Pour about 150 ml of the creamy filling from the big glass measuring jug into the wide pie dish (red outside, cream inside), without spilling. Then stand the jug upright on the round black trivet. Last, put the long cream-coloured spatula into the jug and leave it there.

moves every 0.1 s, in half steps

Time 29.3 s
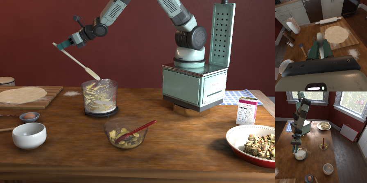C519 R401557588411543512513500599019e510477559

R517538500
R525554497
R530564495
R532572495
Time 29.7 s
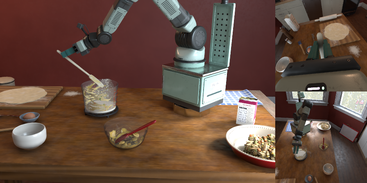C519 R406568588411543512513500599019e507482555

R537578496e471542475
R537576496e471546475
R532570498e473548477
R528562497e476544479
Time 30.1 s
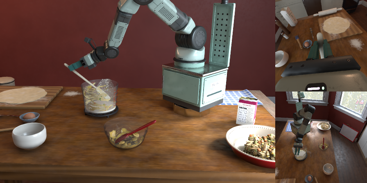C519 R414584587411543512513500599019e501492549

R523550497500500500500e480538483
R517538497e487530488
R510522498500500500532e491520492
R506512500e494510497
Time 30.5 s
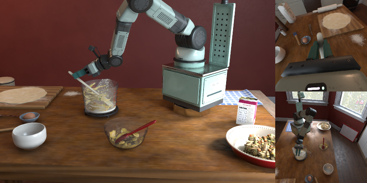C519 R417593586410543512513500599019e498499546

R503504500e497502500
hold
hold
hold
